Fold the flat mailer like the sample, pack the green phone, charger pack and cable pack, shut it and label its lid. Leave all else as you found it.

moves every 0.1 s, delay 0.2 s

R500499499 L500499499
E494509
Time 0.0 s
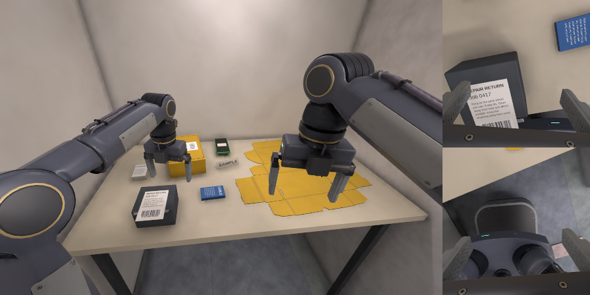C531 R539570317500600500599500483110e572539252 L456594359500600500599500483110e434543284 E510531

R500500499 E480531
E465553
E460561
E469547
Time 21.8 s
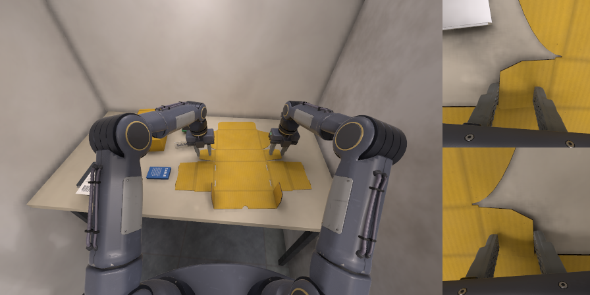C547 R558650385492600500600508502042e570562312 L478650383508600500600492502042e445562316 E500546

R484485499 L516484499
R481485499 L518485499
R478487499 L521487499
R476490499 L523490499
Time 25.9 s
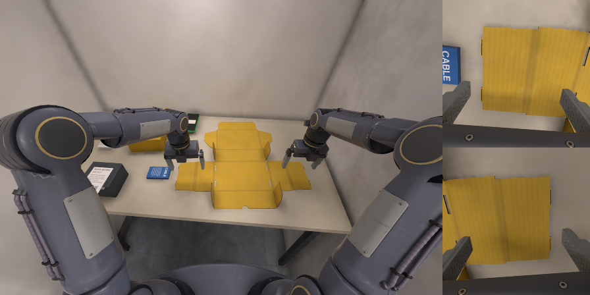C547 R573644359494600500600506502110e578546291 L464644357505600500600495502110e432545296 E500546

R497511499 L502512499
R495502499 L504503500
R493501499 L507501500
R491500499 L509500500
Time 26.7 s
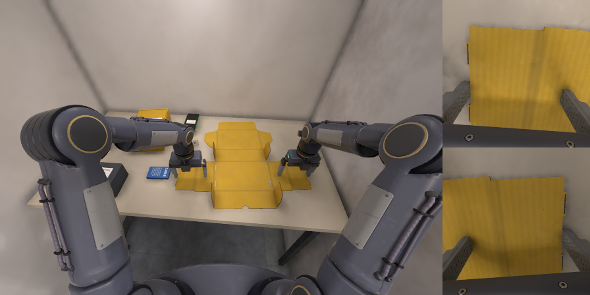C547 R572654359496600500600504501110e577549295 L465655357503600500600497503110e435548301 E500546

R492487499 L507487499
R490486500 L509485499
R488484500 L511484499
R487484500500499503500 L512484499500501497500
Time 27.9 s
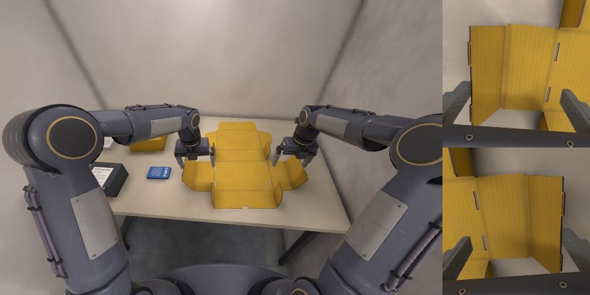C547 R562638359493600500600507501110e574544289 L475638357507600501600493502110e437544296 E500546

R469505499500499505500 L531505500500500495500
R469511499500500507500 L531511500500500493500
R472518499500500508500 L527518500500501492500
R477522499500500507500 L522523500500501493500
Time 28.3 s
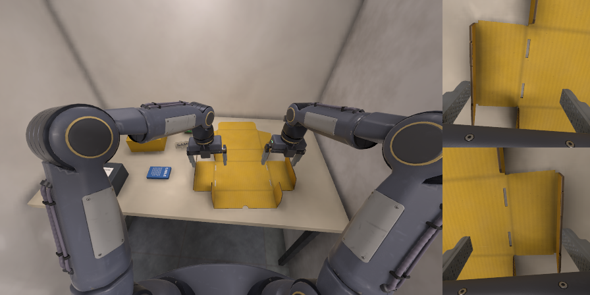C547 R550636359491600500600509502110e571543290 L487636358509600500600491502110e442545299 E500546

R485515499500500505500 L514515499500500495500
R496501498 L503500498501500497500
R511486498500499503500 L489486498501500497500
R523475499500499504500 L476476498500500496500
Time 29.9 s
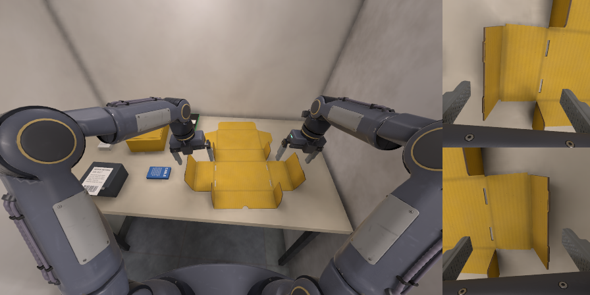C547 R564631358484599500599516502110e577543286 L473631357516599500599484502110e431542292 E500546

R485532499500501514500 L515532500501500486500
R488524499500500509500 L511524499501500492500
R492515499 L507515498500500497500
R492508499 L507508499
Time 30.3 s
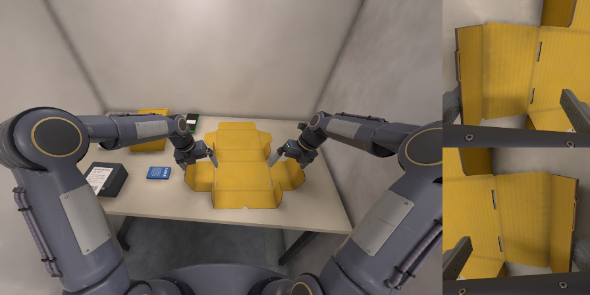C547 R558645358465594499594535501110e583549291 L479645357535594501594465502110e427548298 E500546

R492501499 L507502499
R493497499 L507497499
R493493499500500501500 L507494499
R492490498 L507490499
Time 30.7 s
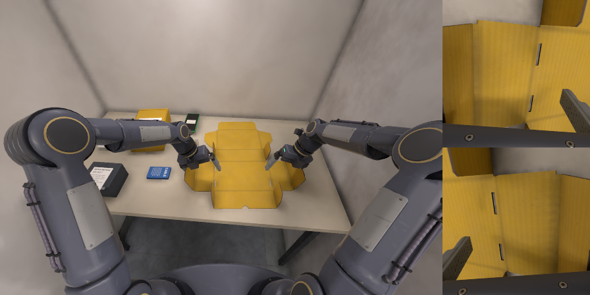C547 R556649358464593499593536502110e583551294 L481649357536593501593464502110e428550301 E500546

R492489498 L507488499
R491487499 L508486499
R489485499 L510484499
R487484498 L512484499
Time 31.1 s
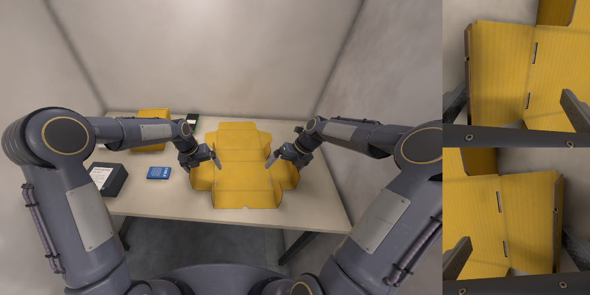C547 R555646358465594500594535501110e582549292 L482646357536593500593464502110e428548299 E500546

R485484498 L514483499
R484484499 L516483499
R485487499 L515486499
R496501499 L503501499
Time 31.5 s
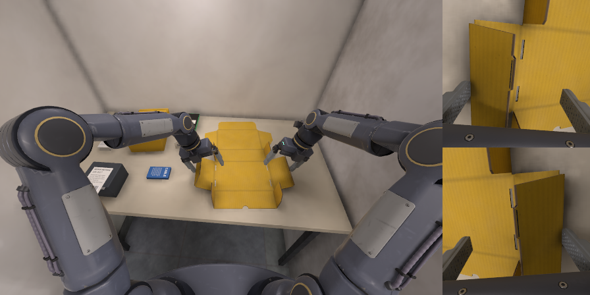C547 R553639358465594500594535501110e581547290 L484640357535594500594465502110e430547297 E500546

R510516499 L489516499
R518519499 L481519499500500498500
R521509499500500501500 L479509498500500500500
R521485499500500496500 L479484498500500504500
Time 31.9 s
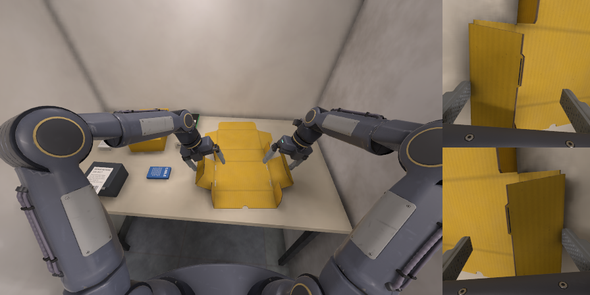C547 R553639359464593499593536501110e581547290 L484640357536593501593464502110e429547297 E500546

R517461499501500491500 L482461498500500508500
R510451499501500489500 L489451499500500510500
R504453499500499490460 L496453499500501511466
R494469501500495495460 L506469496501508508500
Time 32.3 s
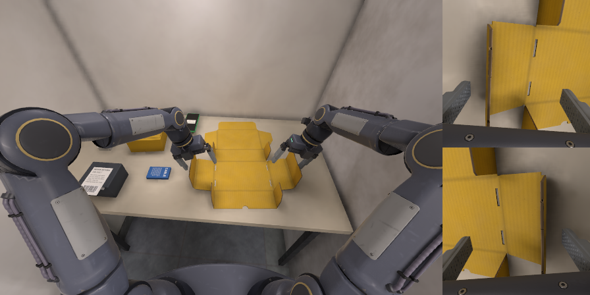C547 R561634358470595500595530502110e581546287 L476634357531595500595469502110e427544292 E500546

R484486501500490499460 L515486492501515505500
R480496502500487502500 L519496491500518504500
R480498502501487502460 L520497491500519503500
R481498502501487502460 L519497490501519503500
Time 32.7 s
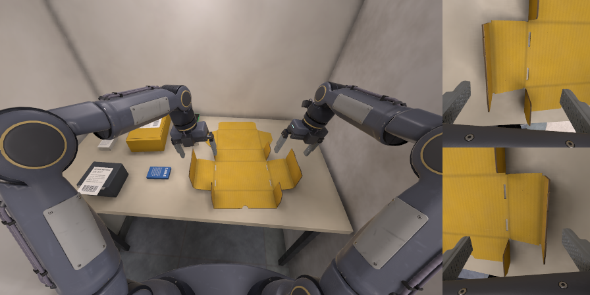C547 R559620359478598498597522509108e578543284 L478620355519598499598481490107e432541289 E500546

R480499502500487503460 L520498488501519503500e506503507
R481501503500487503460 L520500488502519503500
R483502504500487502460 L520501488502518502500
R486503503500488502464 L521502487502518502500
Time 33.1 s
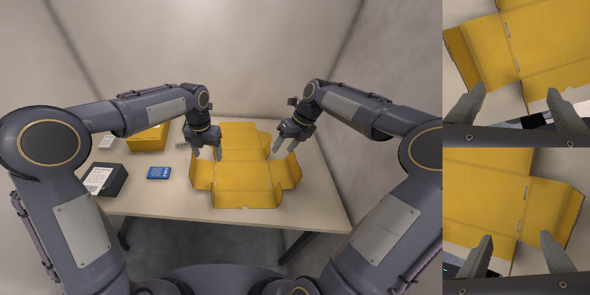C547 R551620360475597494592525529050e577544288 L487619351513599495592486463076e435542292 E500546

R487503502500488503500 L521504486503518502500
R487504502500487503500 L522505485503519501500
R487505503499487502500 L522505486503519501500
R488505504499488502500 L522505486503518502500
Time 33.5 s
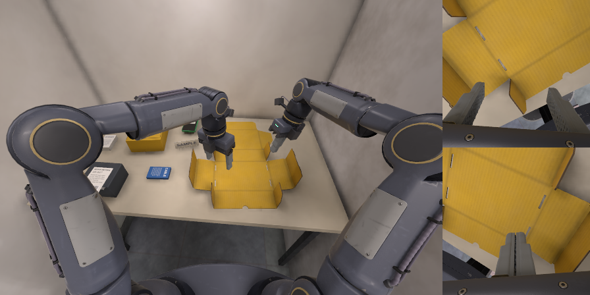C547 R544621362473596489584529546000e575547293 L496621346508600496578491438076e439542293 E500546

R488506503500488502500 L522505485503518502500
R487506503500487502500 L522505485503518501500
R486506504499487502500 L522505485503518501500
R487506503499488502500 L521505486503518502500
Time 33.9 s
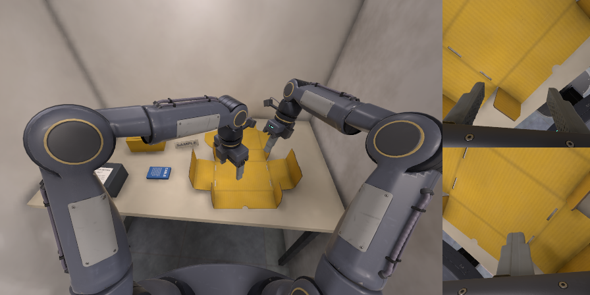C547 R539624364473595483573532561000e574551299 L506623340504600498557496418076e444543295 E500546

R487506503500488503500 L522505486502519502500
R487506503500487503500 L522505485502519502500
R488506504499487502500 L522505486503518501500
R488506504499487502500 L522505485503518501500
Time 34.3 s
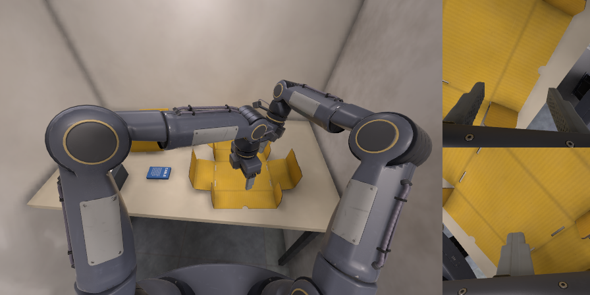C547 R533627365473593476558535573000e571556306 L516626334501600501532501405076e450544296 E500546

R488506503500488502500 L520504486503517502500
R492503501500493501500 L512502492502510501500
hold
L500500499
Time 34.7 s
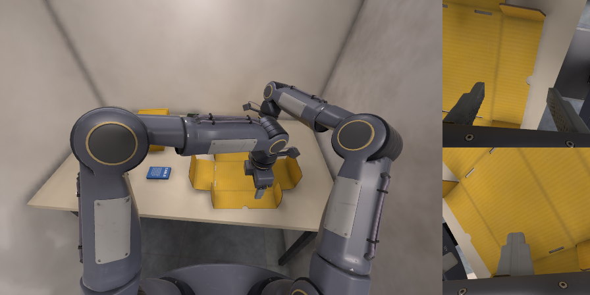C547 R528630367475592470542538583000e568561312 L526628328499600505505505400076e457545297 E500546

L499500499500500500500
R500503499 L499503499
R499520499 L498521500
R498539499 L498540502
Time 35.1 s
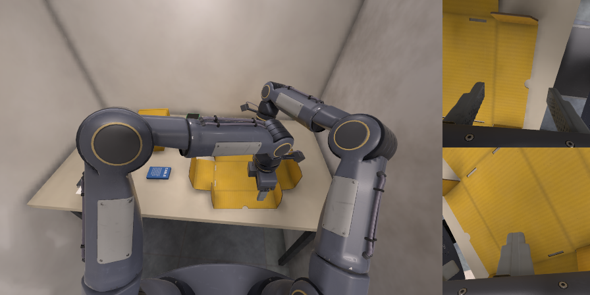C547 R527630368476592469540538583000e567561313 L527628328500600506502506400076e458545297 E500546

R497547500 L498549502
R497544500 L497546502
R498535499 L498536501
R500523499 L499524501
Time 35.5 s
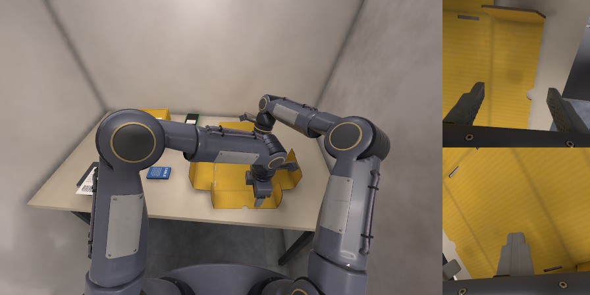C547 R527644368476592469540538583000e568566316 L527643328499600506502506400076e461549302 E500546

R500512498 L499513503
R500507497 L499503506
R500507496 L499502509
L499501510
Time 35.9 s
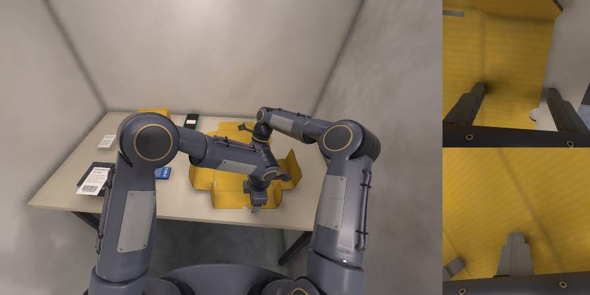C547 R526654368476592470540538584000e568570319 L526655330500600506502506400077e464553306 E500546

L499498508
L499494505
L499490505
L499487505
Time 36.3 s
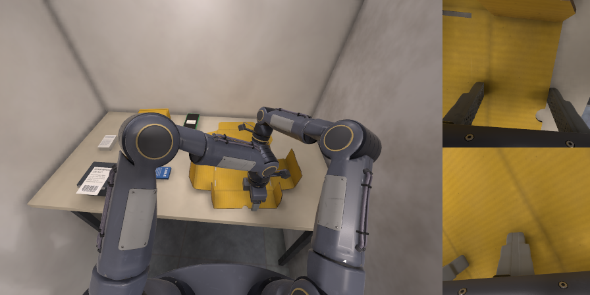C547 R526654368475592470540537584000e568569319 L526655332500600504502504400078e464555307 E500546

L499484506
L499482508
L499481510
L499484509
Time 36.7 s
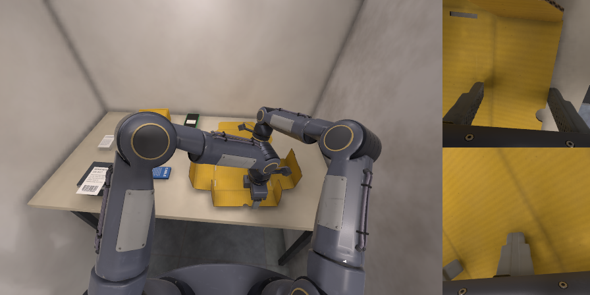C547 R526654368475592471540537584000e568569319 L526651332499600505502505400078e463553306 E500546

L500496498
L500510486
L500520484
L499523493
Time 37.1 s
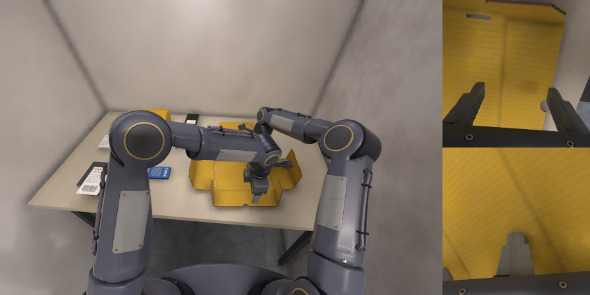C547 R526654368476592470540537584000e568569319 L526646333499600505502505400076e462552305 E500546

L500515504
L500504510
L500497508
L499493504
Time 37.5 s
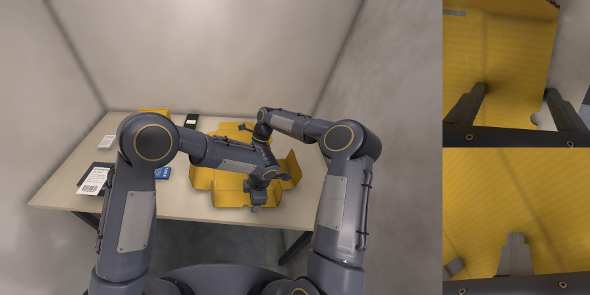C547 R526654368475592470540537584000e568569319 L526654330499600506502506400077e464553306 E500546

L499488505501500499500
L499485505502500498500
L499483506503500496500
L499482507504500494500e484493496
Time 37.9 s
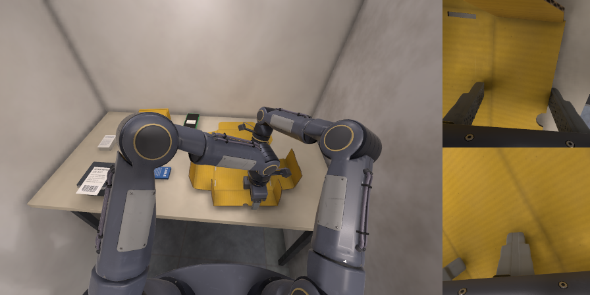C547 R526654368475592471540537584000e568569319 L526652332500600505502505400078e463553306 E500546

L499481509506500493500
L499480512508501492500
L498482516507501490500
L498486518503501489463
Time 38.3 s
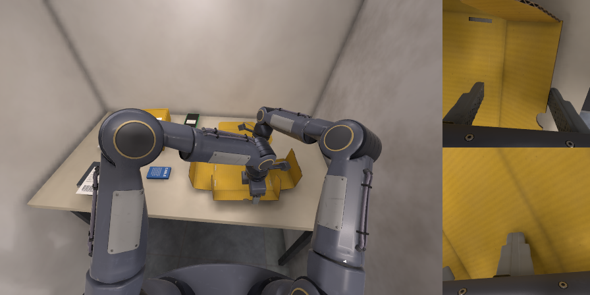C547 R526654368476592470540537584000e568569319 L526645335508599511502511401077e458550304 E500546

L498493514497501489500
L499499508492501490460
L499506500490501493460
L499511494491500495460
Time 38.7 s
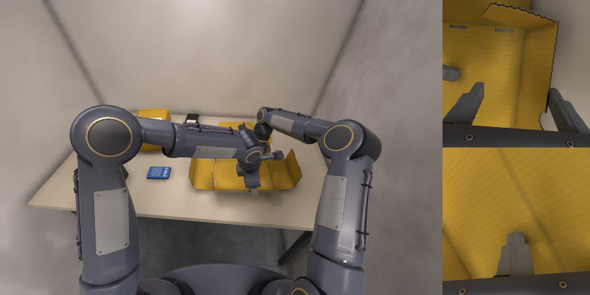C547 R526654368475592471540537584000e568569319 L526640341523596513502513401075e449549304 E500546

L499509495494500497460
L499504499498500499469
hold
hold
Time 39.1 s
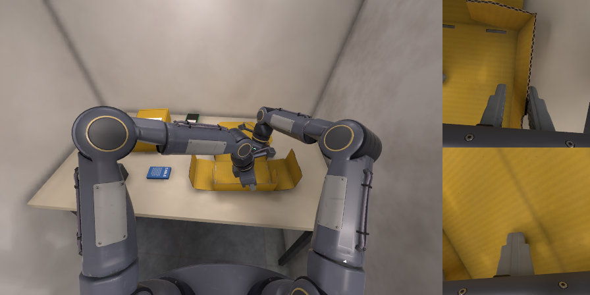C547 R526654368476592471540537584000e568569319 L526644339531595501502500400017e444554309 E500546

hold
L500502498
hold
hold
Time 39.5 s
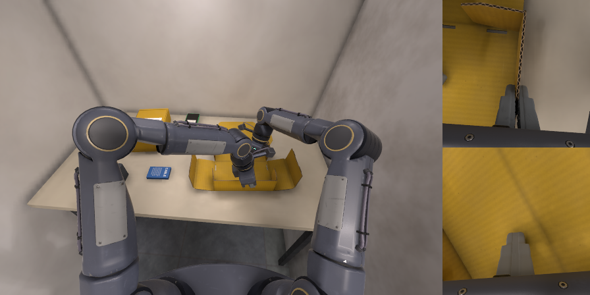C547 R526654368476592470540537584000e568569319 L526644340531595501502501400003e444554309 E500546

R501485499
R503464503
R504450508
R506451509501499500540
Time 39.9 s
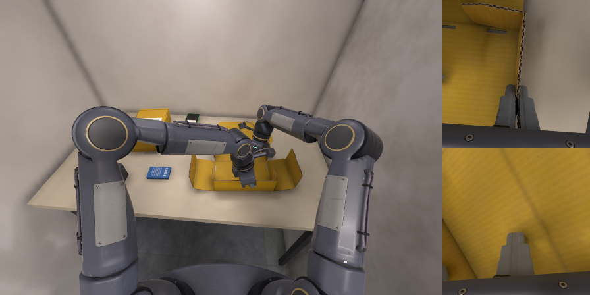C547 R527650368476592470540538583000e568569318 L526644339531595501502501400003e444554308 E500546

R509465510503495499540
R513478511506492497540
R515490512508489496540
R516494513510487495540
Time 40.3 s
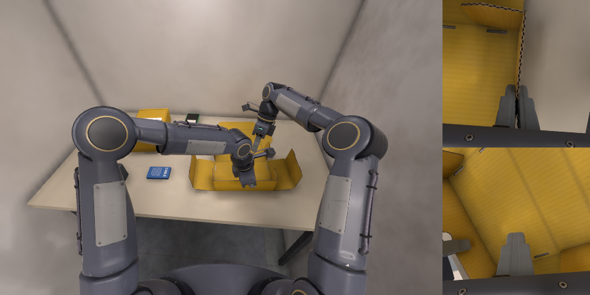C547 R530632373478593472536535586004e566564315 L526644339531595502502501400003e444554308 E500546

R517498514511486495540
R517499514511486495538
R518500514511486495500
R517500514511487495500
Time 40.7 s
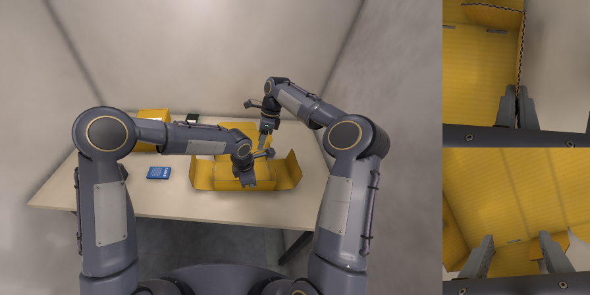C547 R538630379489598483520519596062e566563314 L526644339531595502502501400003e444554308 E500546

R516503513510488495500
R513508510508489496500
R508519505505494498500
R503530501502498499500
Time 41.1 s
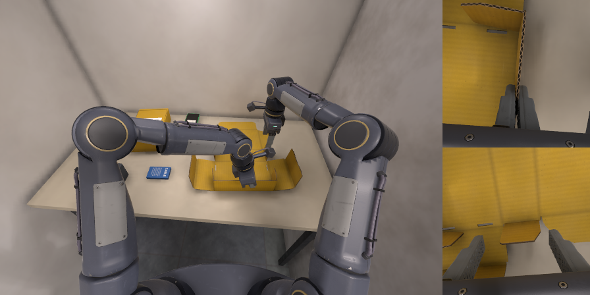C547 R545631385498600497501503600078e567561313 L526644339531595502502501400003e444554308 E500546

R500536499e505513508
R499533497
R500521492
R500505488
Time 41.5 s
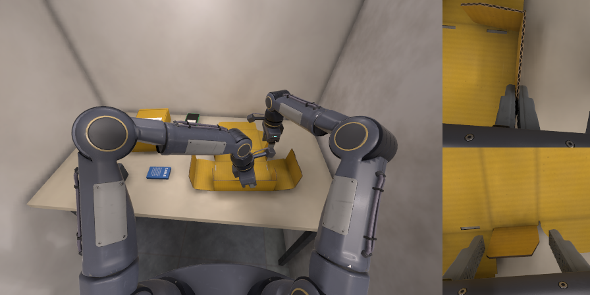C547 R546644386500600500498500600078e569564314 L526644339531595501502501400003e444554308 E500546

R500495488
R500492488 L499502499
R500490488
R499489487
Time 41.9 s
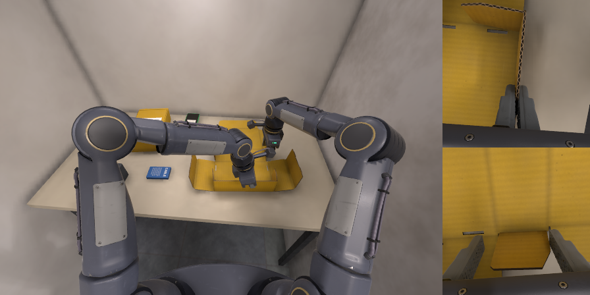C547 R547647382500600501498499600080e571563312 L526644339531595501501500400003e444554308 E500546

R499488484
R499488481
R500488480
R500489479
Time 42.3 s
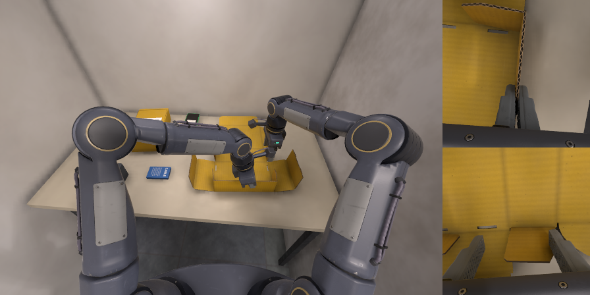C547 R547642377500600501498499600078e573558308 L526644339531595500501500400003e444554309 E500546

R500492478
R500495478
R500499478
R500502478
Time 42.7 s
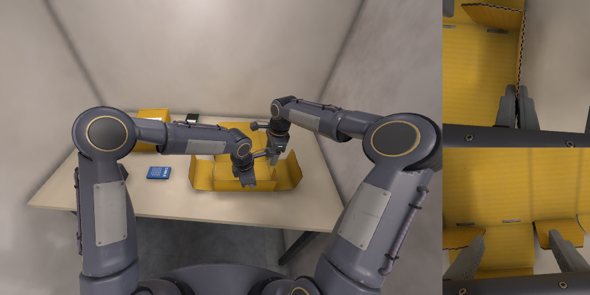C547 R547638368500600500498500600078e575552301 L526644339531595501502500400003e444554309 E500546

R500505477
R499508478
R499508484
R500508490
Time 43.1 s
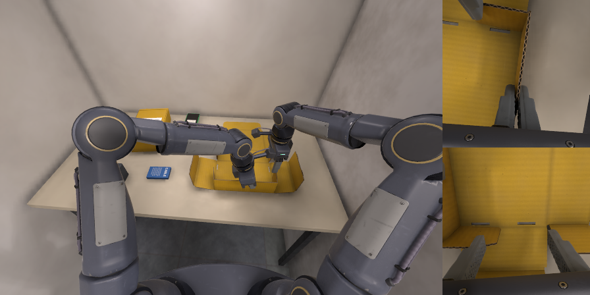C547 R547638360500600501498499600076e576548295 L526644338531595500500500400004e444554309 E500546

hold
hold
R500495495
R500483497
R499478506
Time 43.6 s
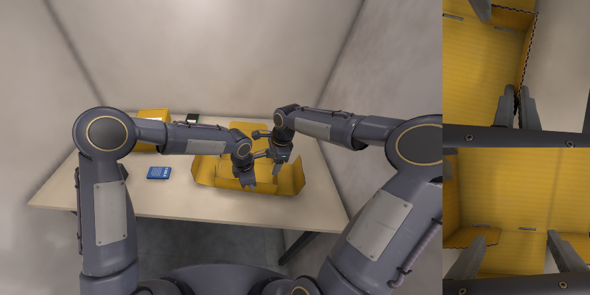C547 R547638359500600501498499600075e577547293 L526644338531595499500499400006e444554309 E500546

R500480518
R500490530
R500497539
R500500543
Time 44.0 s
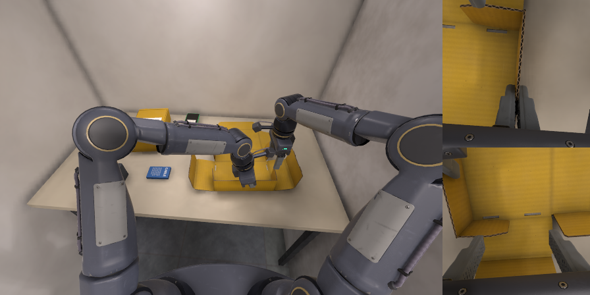C547 R547631362500600500498500600078e576547293 L526644339531595501502501400003e444554309 E500546

R500501543
R500509534
R500515525
R500511513
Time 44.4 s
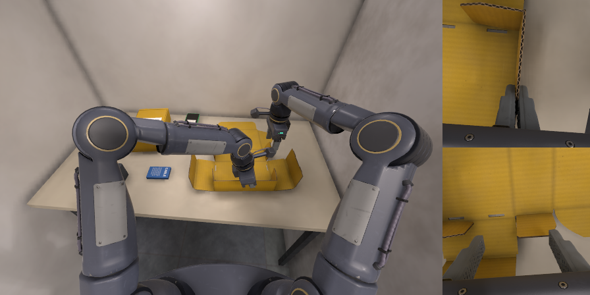C547 R547630380500600499498501600078e571556307 L526644339531595501502500400003e444554308 E500546

hold
hold
R500499499
R500501499
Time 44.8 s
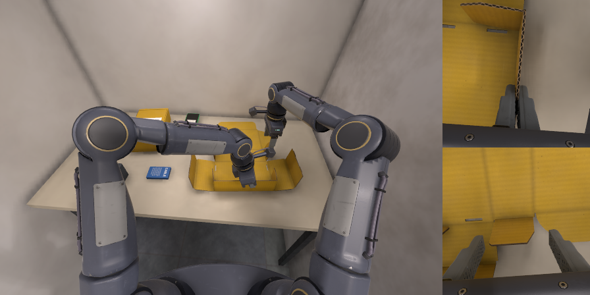C547 R547635387500600500498500600078e569562313 L526644339531595501502500400003e444554308 E500546

R501512498 L500502499
R502523497 L500503499
R503528496500501500500 L500504499
R503526495
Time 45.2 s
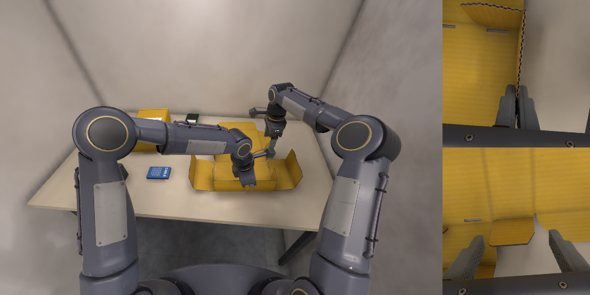C547 R548637387500600500498500600078e570562313 L526644339531595501502501400003e444554308 E500546

R502516491 L499505499
R501504488
R500496488
R499492488
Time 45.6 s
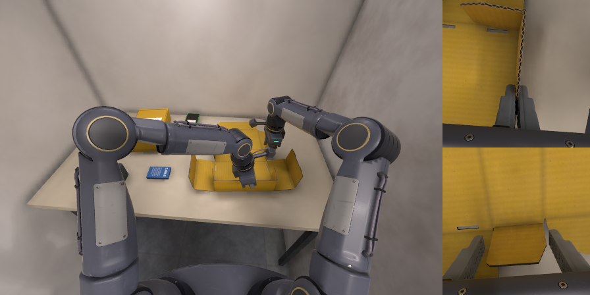C547 R549648384500600500499500600078e571564313 L526644339531595501502501400003e444554308 E500546

R499490487
R499489486
R499488483
R498488480
